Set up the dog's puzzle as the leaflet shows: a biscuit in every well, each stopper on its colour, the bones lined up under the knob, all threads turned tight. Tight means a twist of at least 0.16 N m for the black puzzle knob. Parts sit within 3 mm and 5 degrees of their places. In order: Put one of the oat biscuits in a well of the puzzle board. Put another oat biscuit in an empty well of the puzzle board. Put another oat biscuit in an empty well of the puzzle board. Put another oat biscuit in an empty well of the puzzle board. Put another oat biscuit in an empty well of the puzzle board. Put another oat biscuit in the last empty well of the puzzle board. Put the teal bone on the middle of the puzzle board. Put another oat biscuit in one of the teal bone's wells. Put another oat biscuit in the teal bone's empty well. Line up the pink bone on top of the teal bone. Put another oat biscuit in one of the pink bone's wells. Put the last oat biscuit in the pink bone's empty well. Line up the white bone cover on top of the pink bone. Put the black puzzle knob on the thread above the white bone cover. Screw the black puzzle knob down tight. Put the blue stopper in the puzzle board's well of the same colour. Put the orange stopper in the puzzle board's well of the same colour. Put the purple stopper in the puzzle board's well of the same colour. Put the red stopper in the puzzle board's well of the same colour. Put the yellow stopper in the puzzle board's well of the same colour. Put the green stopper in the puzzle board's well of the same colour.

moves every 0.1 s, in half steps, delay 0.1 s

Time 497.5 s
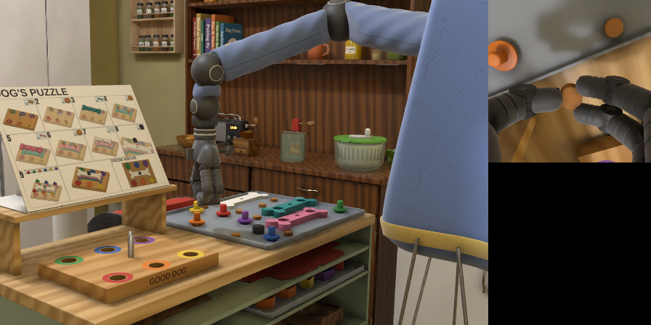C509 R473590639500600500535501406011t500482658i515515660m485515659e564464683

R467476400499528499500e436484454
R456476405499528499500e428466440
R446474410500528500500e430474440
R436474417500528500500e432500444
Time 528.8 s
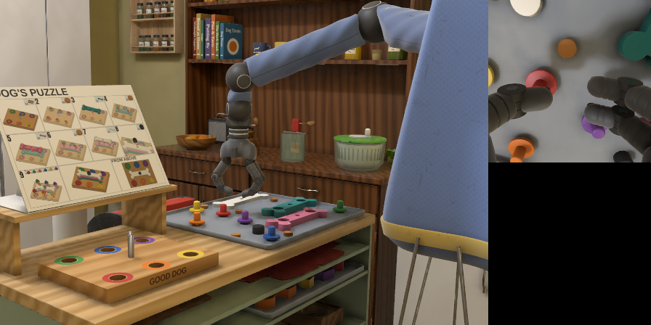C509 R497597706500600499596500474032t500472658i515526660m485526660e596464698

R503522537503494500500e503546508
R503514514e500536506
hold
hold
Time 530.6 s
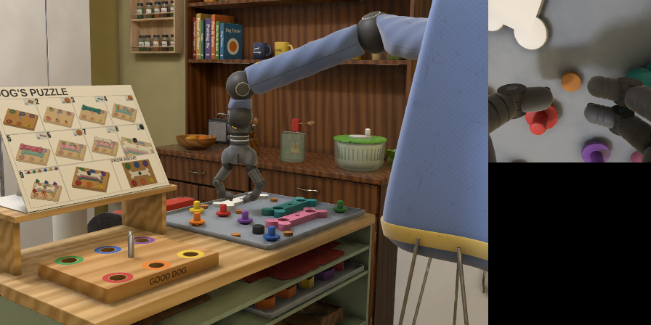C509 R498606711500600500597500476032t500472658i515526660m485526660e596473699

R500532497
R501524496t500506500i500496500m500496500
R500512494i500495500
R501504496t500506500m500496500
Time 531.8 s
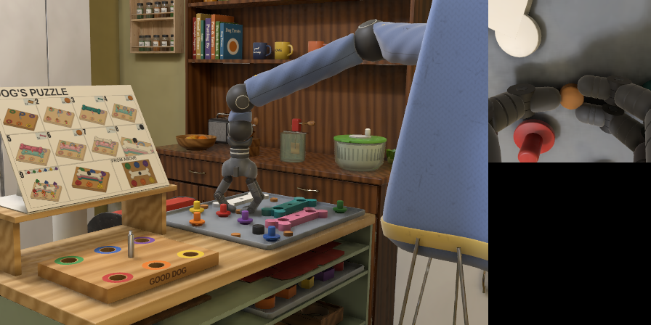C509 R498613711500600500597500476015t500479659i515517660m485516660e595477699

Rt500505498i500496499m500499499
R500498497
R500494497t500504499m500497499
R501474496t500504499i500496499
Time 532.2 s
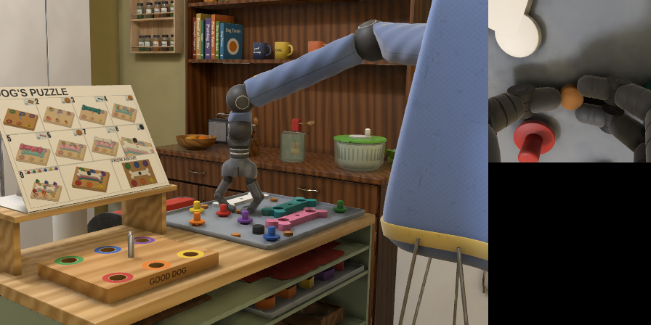C509 R498613711500600500597500476013t500481658i515516660m485517659e595477699

R499448490
R493432470500508500500m500496499e503468497
R486430444500516500500i500496498e494468494
R477446418500522500500e484484493
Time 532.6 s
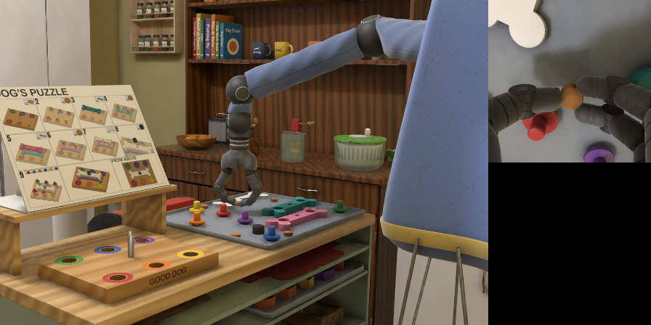C509 R496601705500600500596500471012t500481658i515516660m485516660e596470699

R470464403500526500500e469494489
R468478396500528497500
R466480393499528499500
R468482393500530500500
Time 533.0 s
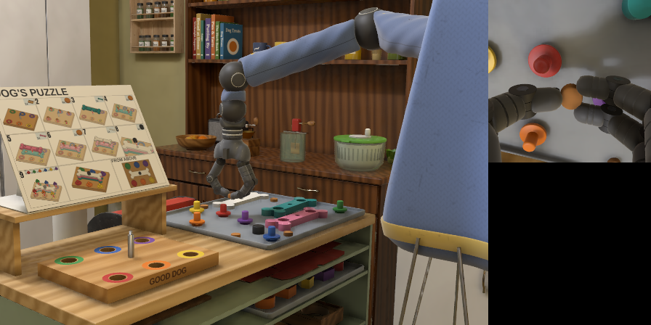C509 R490596687500600501589500454012t500481658i515516660m485515660e590469696

R470482391500530500500
R470482391500528500500e448502479
R468482390497528500500e443480472
R467482391497530500500e436472465
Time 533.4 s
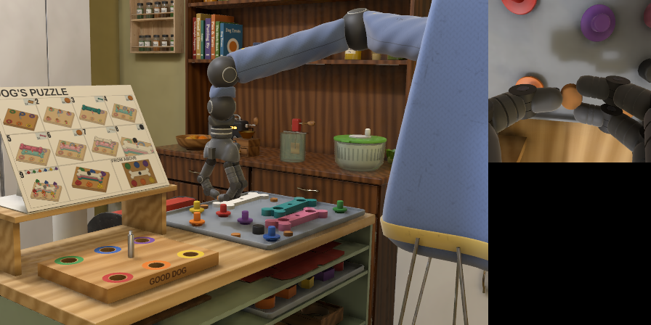C509 R483592664500600501577501436012t500481658i515516660m485515660e579467692

R468482393500530500500e436484465
R467482394500530500500e438500466
R464482394497530500500e438500464
R464482394497530500500e432476452
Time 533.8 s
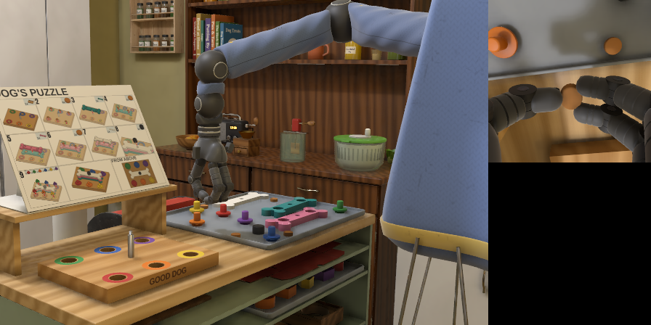C509 R475589641500600500560500420012t500481658i515516660m485515660e565464684

R460482396500528500500e429474447
R456480394500530500500e430490448
R456484397500530500500
R451482401499530501500e430490440
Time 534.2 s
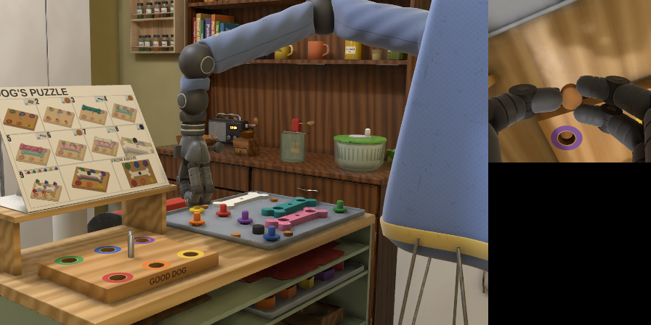C509 R465585616500600500538500408012t500481658i515516660m485515660e550460672

R447482403499530501500e429472427
R440480404500530500500e429486427
R436482408500530500500e432506430
R429482416499530501500
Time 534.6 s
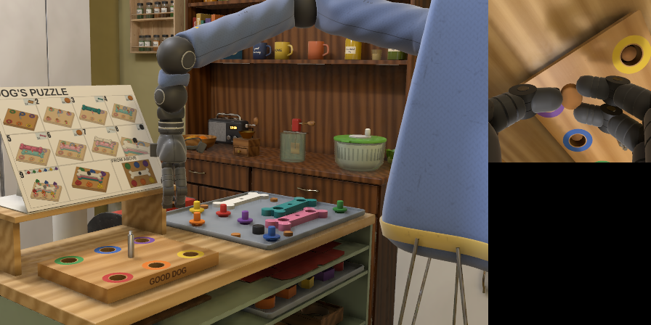C509 R452582596500600500516500401012t500481658i515516660m485515660e534457656

R425482420499530501500e436500420
R416482428501528501500e434484404
R409484435501526501500e437494404
R405490443500526503500e439518408
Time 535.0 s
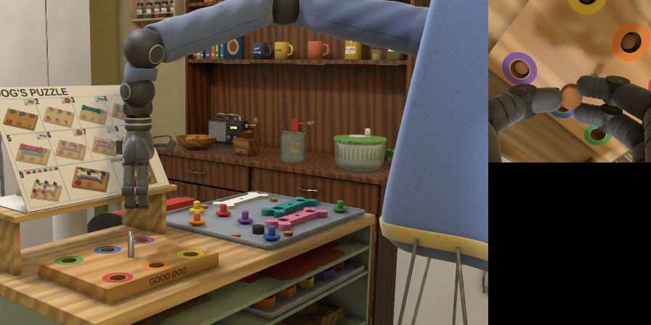C509 R437579583501600500497500400012t500481658i515516660m485515660e520455636

R404500450500526503500e442532408
R408518457500524503500
R418534461500522503500
R436548468500516503500
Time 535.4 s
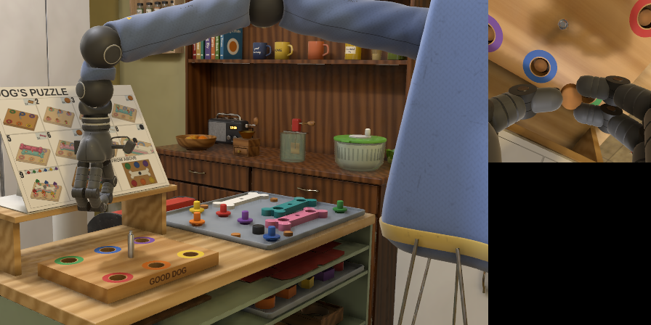C509 R414582571501600499477500403012t500481658i515516660m485515660e509463617

R455556478501512501500
R472566486501508501500
R483572492
R493560496501502504500
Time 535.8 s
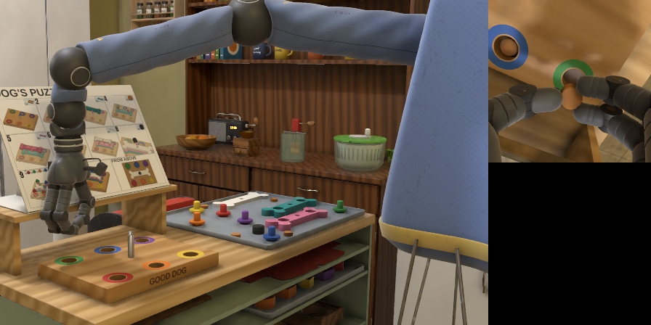C509 R406596568501600499470500404012t500481658i515516660m485515660e503475607

R499542499
R501520501
hold
R503498500
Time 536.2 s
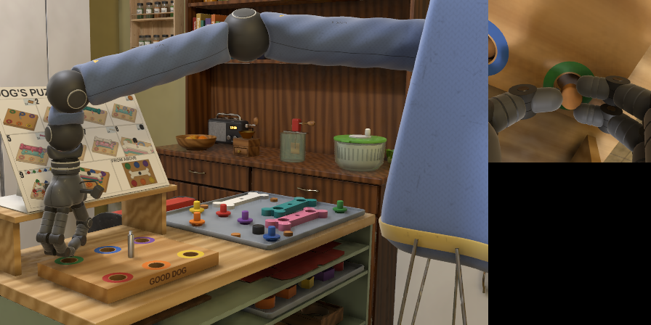C509 R406602567500600500470500405012t500481658i515516660m485515660e503480607

hold
hold
hold
R504498501
hold
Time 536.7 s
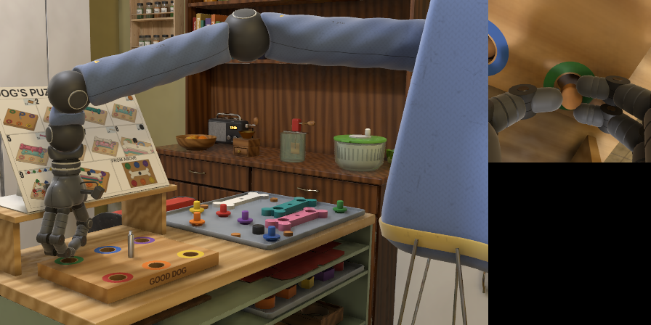C509 R406602568500600500470500405012t500481658i515516660m485515660e503480607

hold
hold
R503508500
R503518500
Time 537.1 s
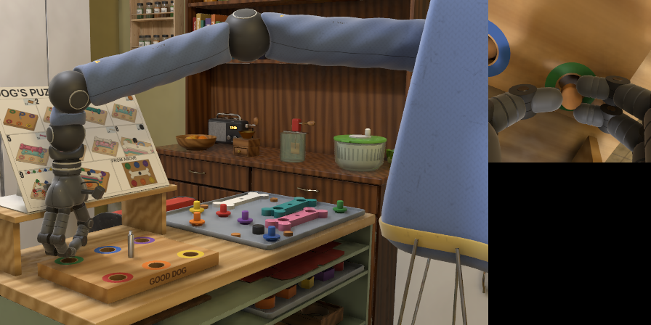C509 R406604568500600500470500405012t500481658i515516660m485515660e503480607

R501514499
Re496504487
hold
hold
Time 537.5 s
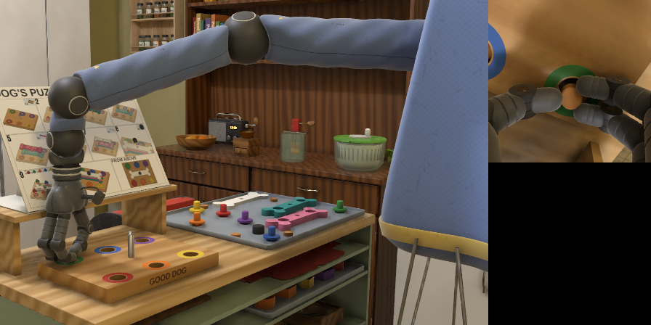C509 R406605568500600500470500405012t500481658i515516660m485515660e502480607

hold
hold
Rt500502500i500498499m500498499
R503498500500498500500t500501500i500499500m500499500
Rt500498500i500502500m500502500
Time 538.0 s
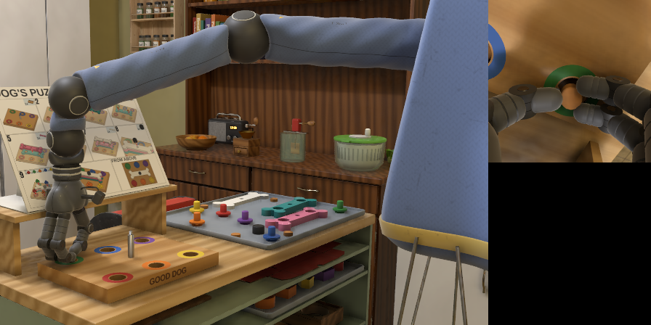C509 R406605568500600500470500405012t500481658i515516660m485515660e502481607

Rt500497500i500503500m500503500
Rt500496500i500504500m500504500
Rt500492500i500509500m500509500
Rt500494500
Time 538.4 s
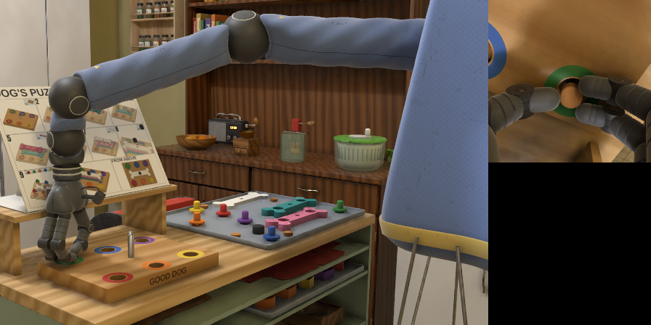C509 R406605568500600500471500404022t500476658i515520660m485520660e502481607

Rm500506500
Rm500503500
hold
R501494499t500498500i500503500m500503500
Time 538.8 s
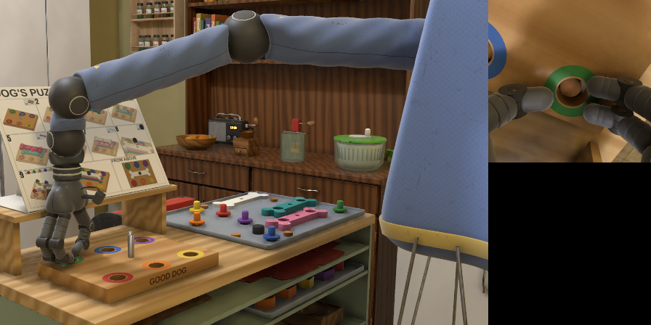C509 R406605568500600500471500404032t500472658i515526660m485526660e502481607

R501480499t500496500i500504500m500505500
R501464496m500503500
R501454490496500501500t500492503i500510505m500510505
R498454482489500503500t500489511i500517518m500517518
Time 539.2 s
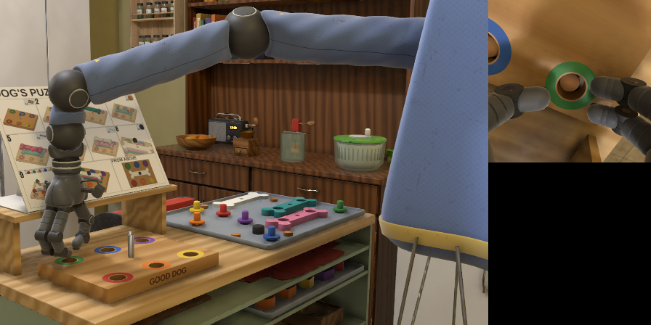C509 R406599567499600499471499404041t500468659i515531661m485531661e503477608

R493460468480500506500t500480518i500519517m500519517
R491468452473500507500
R493478459475500506500i500505503m500505503
R494486469480500506500t500495503
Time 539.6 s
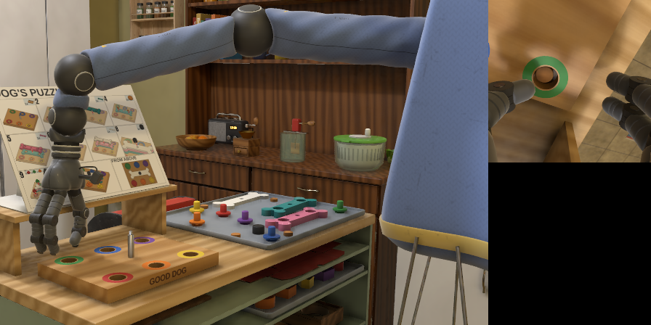C509 R404592558495598482471481406081t500448678i515550678m485550678e506477616

R497492483t500499499
Rt500501499
hold
hold
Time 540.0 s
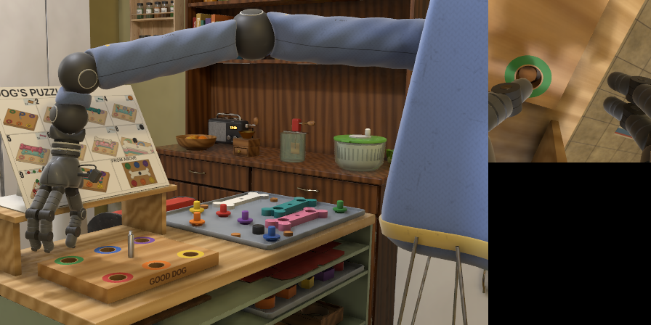C509 R403592557493598479471478407081t500448677i515551678m485551678e507479618

hold
R501512499
R501526499
R501534499
R501530499e496520493
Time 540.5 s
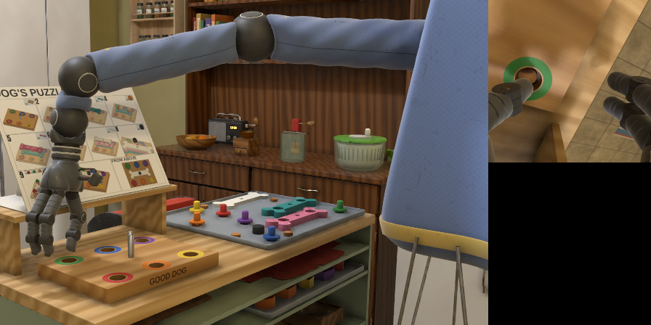C509 R403596557494598479471478407081t500448677i515551678m485551678e506482618

R501522499e496514493
R503512497
R501506499
R501506496
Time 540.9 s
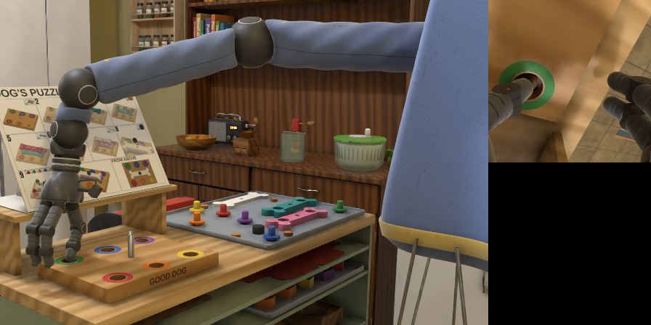C509 R403600557493598479471478407080t500448677i515551678m485551678e506484617

hold
R499500496
R499498496
hold
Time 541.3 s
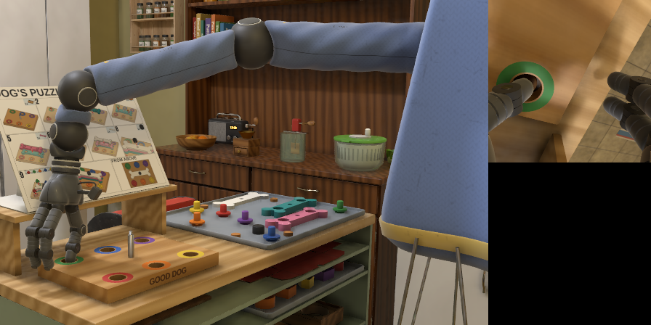C509 R403601556494598479471478407080t500448677i515551678m485551678e506484616

R500496497
R500490497
R501476499
R503462500t500504500i500496500m500496500
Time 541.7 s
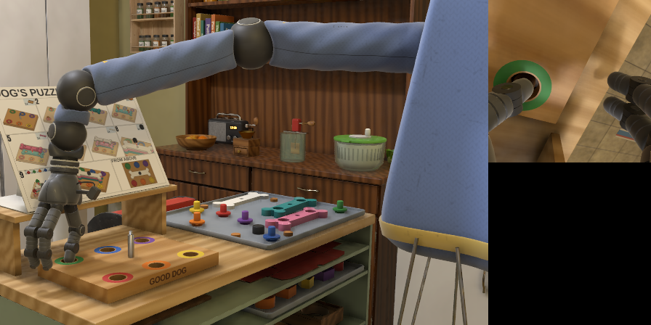C509 R403599556493598479471478407080t500448677i515551678m485551678e506483616

R504458501t500510491i500488488m500488488
R504464507504498499500t500512487i500488487m500488487
R510488527517500494500t500512484i500488484m500488484
R516510544528500491500t500510489i500490491m500489491
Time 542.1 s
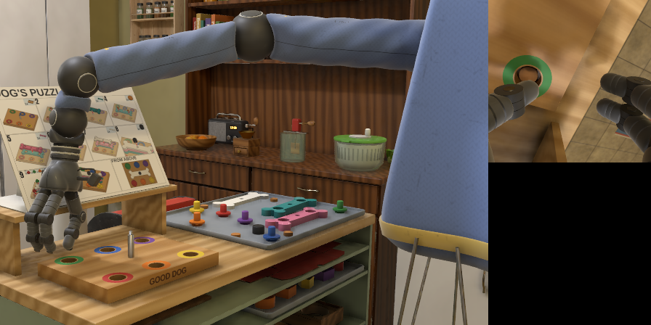C509 R403592558494598482472481406056t500459667i515538667m485538667e506478615

R516516544528500491500t500507494i500490495m500490495
R513512535523500494500t500504498i500497499m500497499
R509506520513500496500t500503499i500496499m500496499
R506502508506500497500t500503500
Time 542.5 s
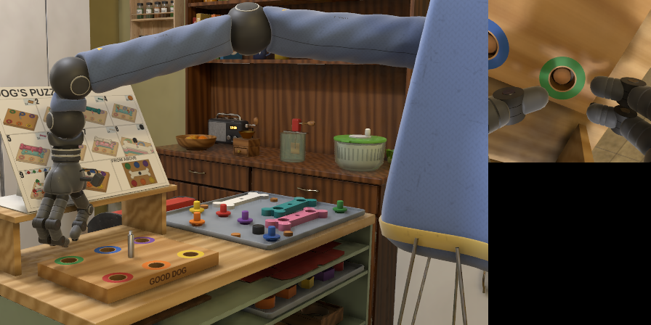C509 R406596567500600499471499404038t500469658i515529660m485529660e504476608

R503498500t500494504i500497499
Rt500502500i500499500m500499500
hold
Rt500505498
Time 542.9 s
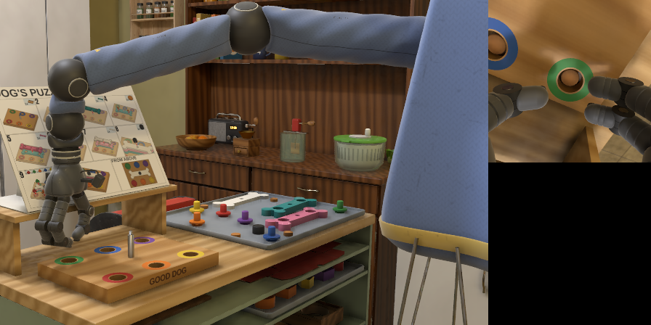C509 R406596567500600500471500404036t500468660i515527660m485527660e503476607

R503498497
hold
hold
R501498499
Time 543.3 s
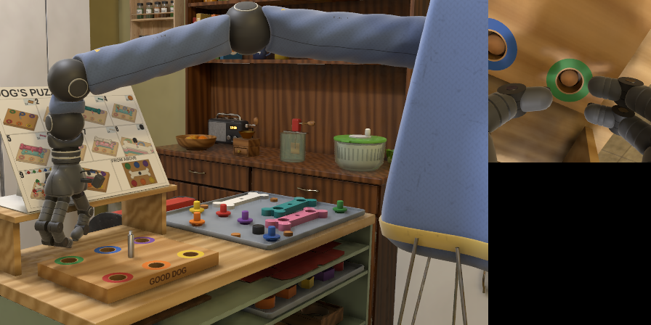C509 R406596567500600500471500404033t500472659i515527660m485527660e503476607

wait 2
R510474501t500492501i500509502m500509502e503484503
R524454504500498500500t500490503i500510504m500510504e511464520
R554450511500492500500
R584462518500488500500t500496502
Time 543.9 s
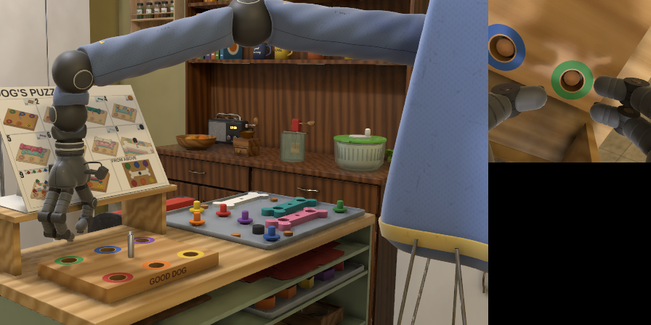C509 R412589568500600500473500404050t500463661i515536663m485535663e506468614

R601478526500486500500t500498501
R609496529499486499500m500501500
R610504528500486497500t500500501e549482585
R609504526500484497500
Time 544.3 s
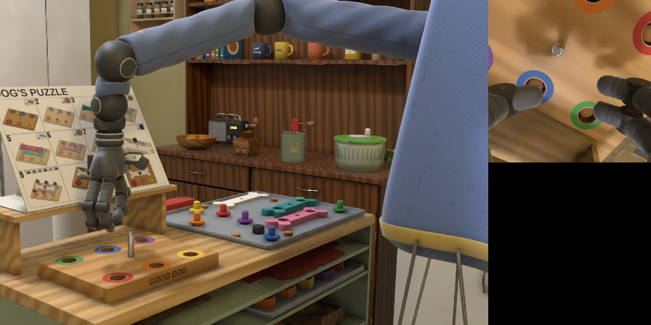C509 R436587575499600500485500401053t500462662i515536664m485537664e517462634

R609502526500484497500
R608504531500484497500
R605506539500484497500
R599506548500484497500e558490569
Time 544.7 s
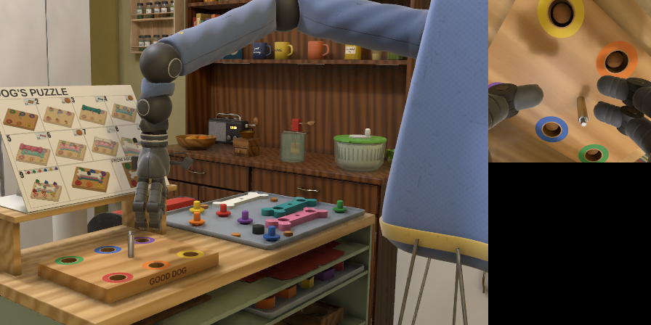C509 R459588583498600500497500400053t500462663i515536664m485537664e529459651

R592504558500482497500e563486568
R589504566500482497500e568492570
R584504572500482497500e573496572
R578504577500482497500e574494565
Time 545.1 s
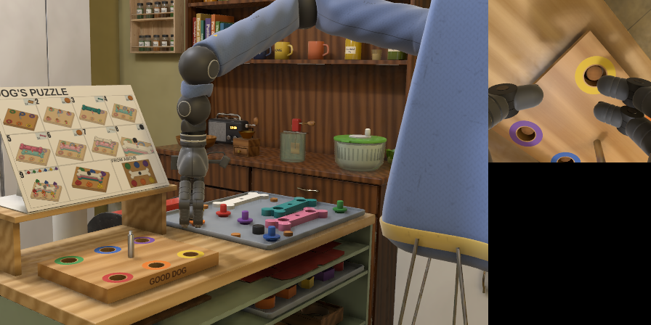C509 R476589595499600500509500400053t500462663i515536664m485537664e544456666

R571504582500482497500e578494563
R568504584500482497500e581496560
R564502586500482497500
R561502586501482499500
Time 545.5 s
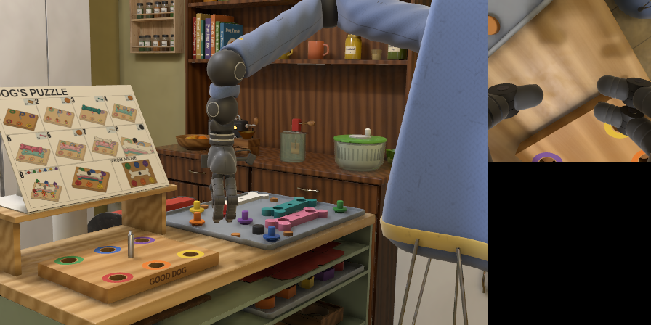C509 R492591617500600500524500403053t500462663i515536664m485537664e562455679

R558504589501482499500e587498552
R556504592501482499500e587496546
R551502593501482499500e586500543
R550502594501482499500e586504541
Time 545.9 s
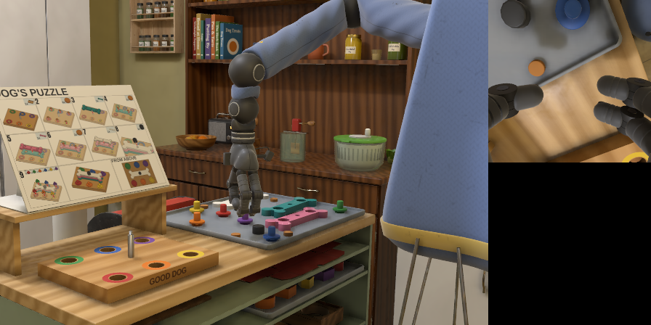C509 R503592634500600500536500407053t500462663i515536664m485537664e581454689

R547502597501482499500e584504535
R546502596501482499500e582504531
R543502596500482500500
R543502599500482500500e588536533
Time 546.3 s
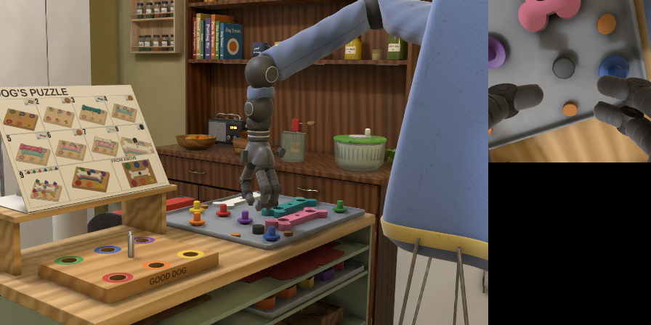C509 R513593656500600499549500413053t500462663i515536664m485537664e600455697

R542502597501484499500e585536531
R542502600503484500500e574522519
R541502597503482500500e564510512
R540500596503482500500e564514512
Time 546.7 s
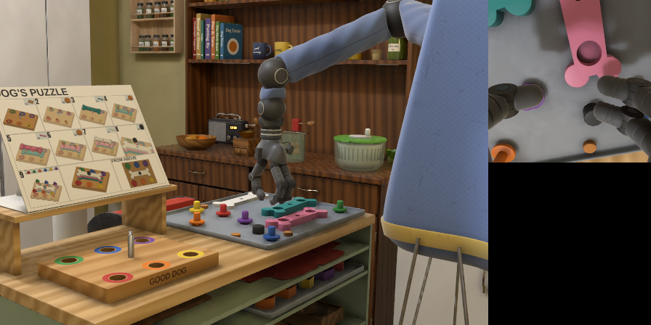C509 R522594678500600499560500420053t500462663i515536664m485537664e617460701

R540500599503482500500e567536515
R540502599501484499500e562538514
R543504599500484500500e554524508
R540502599503482500500e544510504
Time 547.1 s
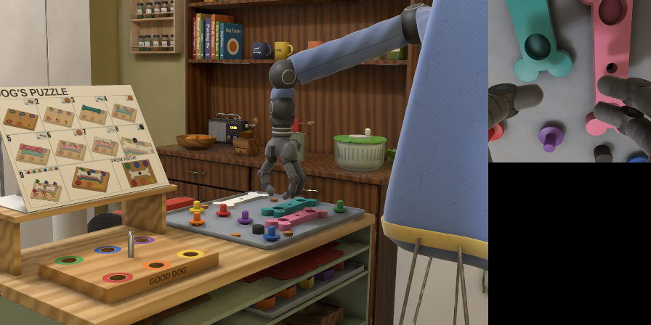C509 R532595703500600499571499430053t500462663i515536664m485537664e631465704

R542500597503482500500e535504501
R540502596501484499500
R539502595503484500500
R536504586503484500500e525532506
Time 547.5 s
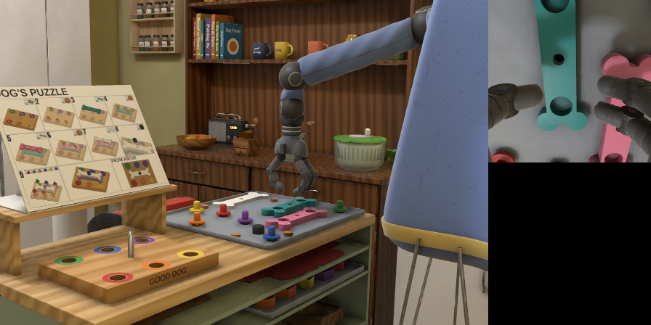C509 R541597725500600499580500439053t500462663i515536664m485537664e638466704

R527512561501490501500e517536506
R517522534501494501500e501528504
R507514513
R500502500
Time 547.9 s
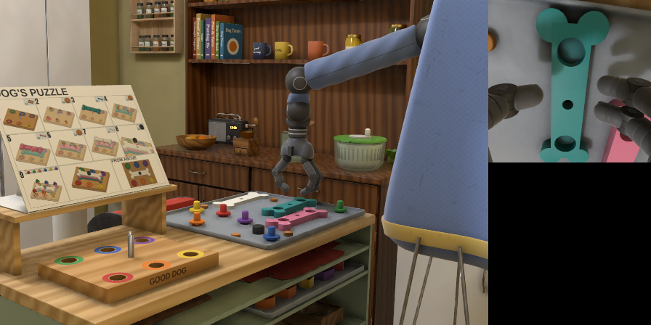C509 R544600732499600499582500443053t500462663i515536664m485537664e641471705

hold
R500496497501500499500
hold
R500500497
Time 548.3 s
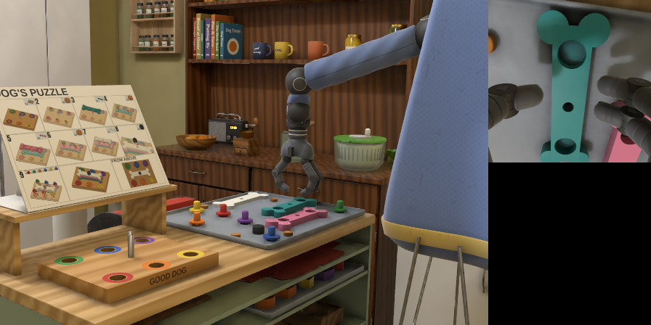C509 R544600732500600500582500443053t500462663i515536664m485537664e640471705

R499512493
R497524492
R497534492
R499536493
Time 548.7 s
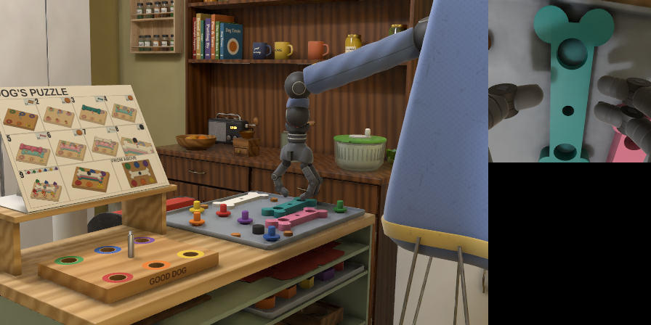C509 R543605731500600500582500443053t500462663i515536664m485537664e639473705

R500530494
R500520497t500503496i500496496m500496496e497526503
R501510496t500505496m500495496
R500504497i500496497
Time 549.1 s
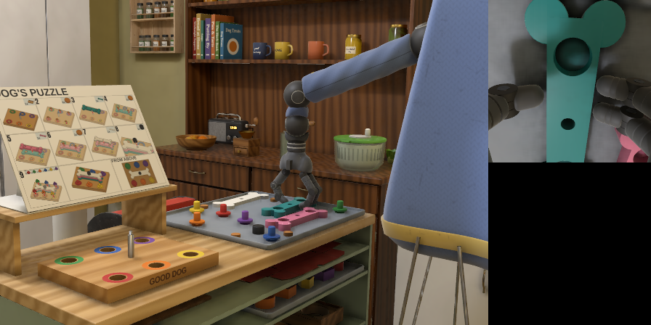C509 R543611731500600500582500443046t500465659i515533660m485533660e638477706

Ri500497499m500496499
Rt500498502i500499500m500499500
Rt500501502i500496499m500497499
Rt500507500i500493498m500494498
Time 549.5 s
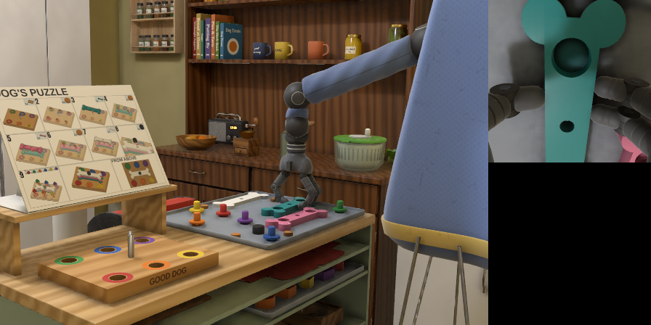C509 R543611731500600500582500443044t500465661i515531660m485531660e638477706

R503496497t500512496i500490496m500490496
Rm500491497
Rt500513493i500488497m500488497
hold
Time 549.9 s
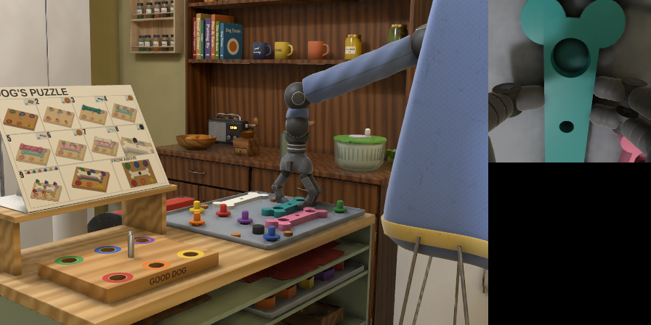C509 R543611731500600500582500443040t500467660i515529660m485530659e638477706

hold
Ri500489496
hold
R500496497
R499494496
hold
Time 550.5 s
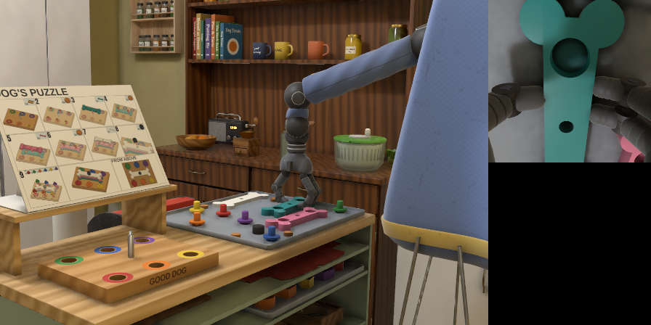C509 R543611731500600500582500443040t500466659i515529660m485529660e638477706

hold
hold
R499470496
R496444490
